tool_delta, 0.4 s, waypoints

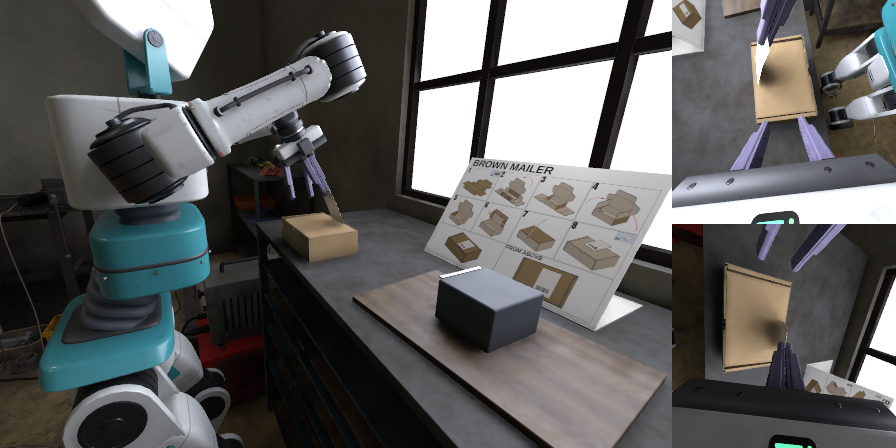R -30 153 861, 44 86 24, 76 -50 40, 0. L -110 193 994, 21 89 -40, -88 0 -47, 53. Base. Camera 324, 0 28 96, 100 -1 0

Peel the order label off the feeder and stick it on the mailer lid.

R500466512501500500499 L533483523500508500460 B500500500
